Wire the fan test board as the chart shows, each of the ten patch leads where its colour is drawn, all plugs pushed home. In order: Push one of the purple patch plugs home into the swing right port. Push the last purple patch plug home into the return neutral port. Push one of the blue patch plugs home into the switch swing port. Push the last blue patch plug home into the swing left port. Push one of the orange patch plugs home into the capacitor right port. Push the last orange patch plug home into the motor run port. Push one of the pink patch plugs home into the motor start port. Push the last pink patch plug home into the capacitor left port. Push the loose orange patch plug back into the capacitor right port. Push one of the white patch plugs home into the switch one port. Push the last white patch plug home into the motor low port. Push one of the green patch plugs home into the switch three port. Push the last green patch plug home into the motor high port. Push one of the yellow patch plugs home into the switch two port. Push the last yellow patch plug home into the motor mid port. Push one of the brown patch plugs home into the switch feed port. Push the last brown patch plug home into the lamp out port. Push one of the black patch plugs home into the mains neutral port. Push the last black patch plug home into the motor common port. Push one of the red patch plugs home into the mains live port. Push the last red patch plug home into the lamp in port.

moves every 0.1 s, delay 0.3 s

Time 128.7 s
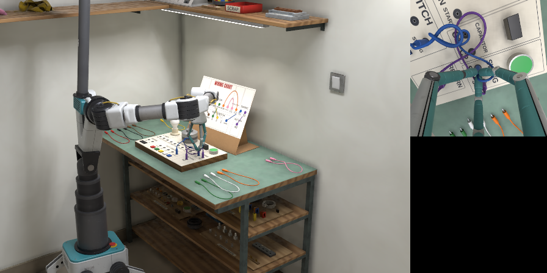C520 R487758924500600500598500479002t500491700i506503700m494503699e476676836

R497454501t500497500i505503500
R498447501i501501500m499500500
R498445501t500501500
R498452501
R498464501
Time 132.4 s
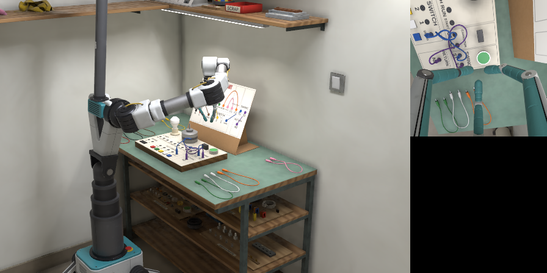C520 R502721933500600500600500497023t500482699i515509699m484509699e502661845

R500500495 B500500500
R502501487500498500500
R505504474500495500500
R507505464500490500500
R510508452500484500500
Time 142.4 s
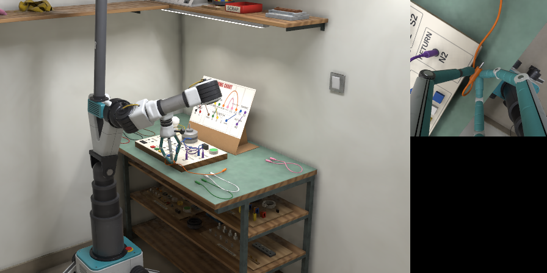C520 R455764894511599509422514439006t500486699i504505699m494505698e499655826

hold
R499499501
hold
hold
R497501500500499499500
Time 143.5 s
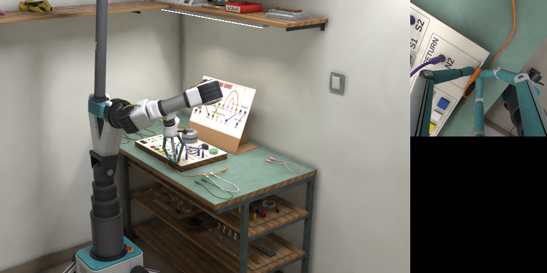C520 R459765896513599507423514438007t500485699i504505699m494506698e500655828

R493503508478505480500
R493504507477505480500t500504499i499497499m499499500
R494504506477506480500
R495505506477506480500
R495505505477506480500
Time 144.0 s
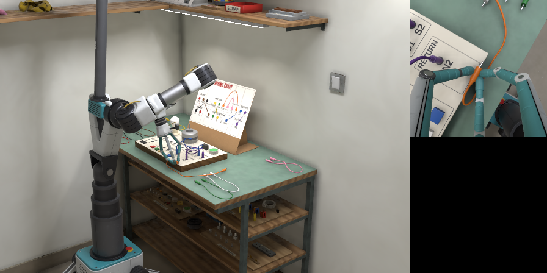C520 R458766897535591480423516438009t500485700i505506699m493506698e493647867

R496506505477506480500t500503499
R496506504478505481500
R497505504482505483500
R497504503486503487500m499500500
R498502502492502492500
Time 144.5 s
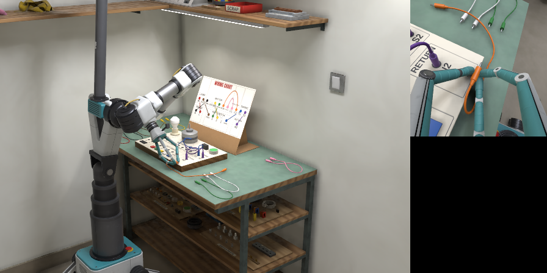C520 R458766897556565448423518439009t500485699i505506699m492506698e476656904

Ri499498499
hold
hold
hold
R498497500t500504499i496496499m502498500
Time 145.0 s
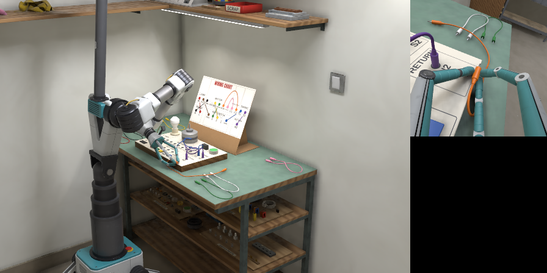C520 R458767898562547437423519439010t500485699i506506699m491506698e466666917

R498495499501500501500t500507498i492494497m506496498
R499487500504500503500t500508498i491493497m506496498
R501479501507500506500t500510497i490492496m508495497
R504467503513499511500t500511497i489491495m510494496
R506458504518499516500t500512496i489490494m512494495
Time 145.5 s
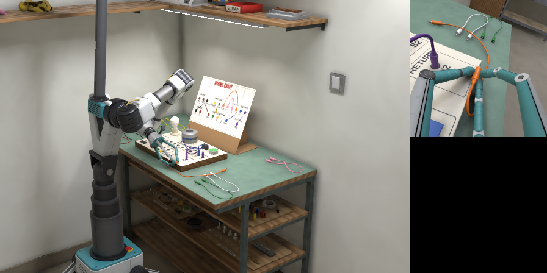C520 R457766897562548437423519439007t500486699i504506699m492505698e466666917

R510450506524499521500i488489493m513493494e543439407
R513448508528499524500t500515495i485486492m516491493e542441385
R519453512531498526500t500516494i483486491m517491492e543462370
R523460517532498527500e542491366
R529470524533498528500i484485491e540522369
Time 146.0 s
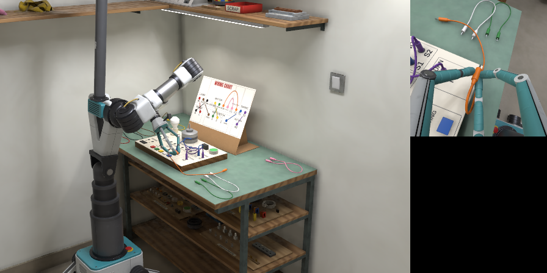C520 R459752900549573453420517443006t500487699i503506698m493504698e478647896

R535479530534498529500e534546378
R538491533535498529500e526563391
R538502532534498528500e518571406
R534516528531498525500e510570427
R528528523527498521500
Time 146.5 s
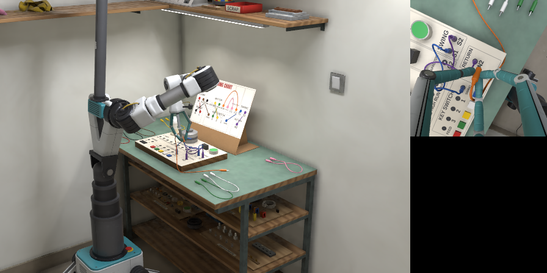C520 R469740912512599497416508446006t500487699i503506698m493505698e495644841

R519536516521499515500
R511540509515500510500
R504536504509500506500
R500529501
R498518501
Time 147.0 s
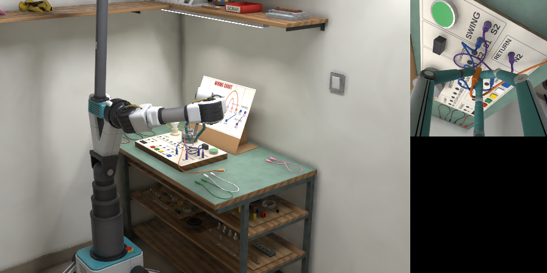C520 R479749925478591536416501446006t500487699i503506698m493505698e501671812

R498509500
hold
hold
hold
R499501501
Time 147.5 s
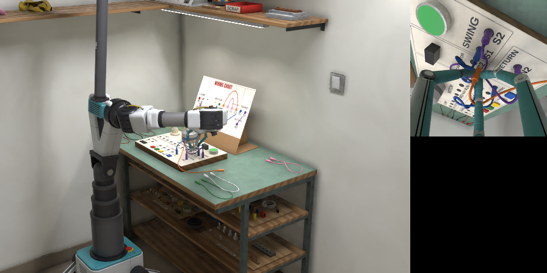C520 R480759926475588541416501446006t500487699i502506698m493505698e501680809

R498503502
R498504505
R497502508
R498501509
R500499509
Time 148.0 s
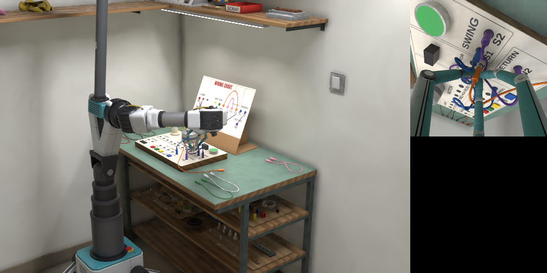C520 R480760926475588541416501446006t500487699i502506698m493505698e501680809

R502499508
R503499507
R502501505
R501503503e500499500
R500504501
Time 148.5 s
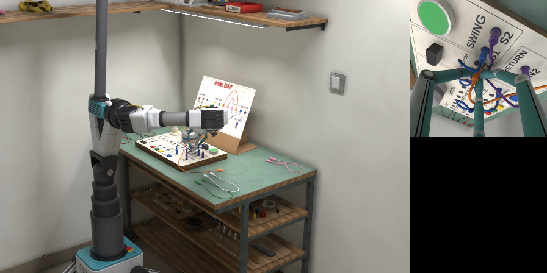C520 R480761930475588541416501446006t500487699i502506698m494505698e502680813

R499504501
hold
hold
hold
hold
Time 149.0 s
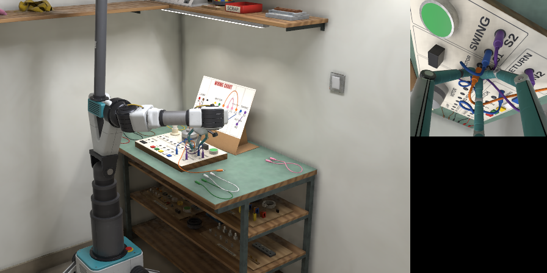C520 R481762931475588541416501446006t500487699i502506698m493505698e502679814

R498502500499500499500
R498503500497500498500
R497505502492500495500
R496505503487500493500
R496504504485501492500
R497502504486501492500
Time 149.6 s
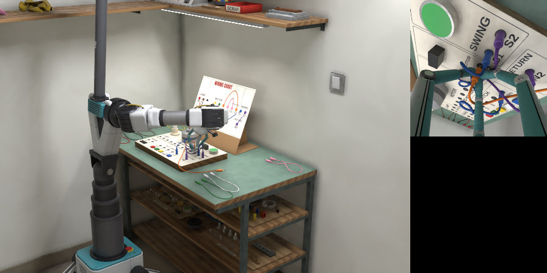C520 R481762931476588541416502446006t500487699i502507698m493505698e503679815

R498502502490501494500
hold
hold
hold
R499502499i484485492m516490493
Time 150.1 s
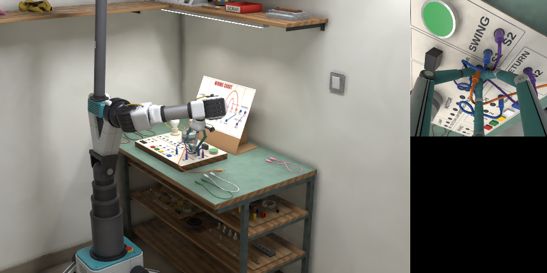C520 R481763931485596525416501446005t500488698i502507698m494505697e504672828

R499499499498500499500t500511496i490489494m511493495
R498493501492500496500t500504500i502495499m502498500
R498486504485500492500t500499501i509500501m495502502e497472539
R497480506481500489500t500498501i510500501m494502502
R497477507482500488500t500501500i501497500m500498500
